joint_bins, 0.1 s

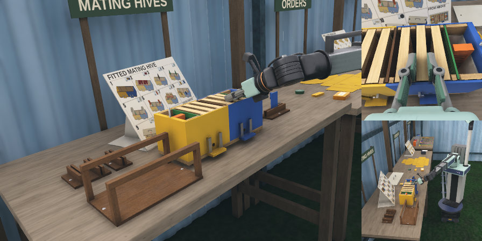R joints -1 87 117 117 -63 -65 -99, 838 -170 151, 42 -80 -44, -89 -46 -1, 19. Torso joints 644. Camera 1206 748 408, -19 -93 -31, -97 23 -10

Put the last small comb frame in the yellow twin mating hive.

128 128 128 128 128 128 128 77 128
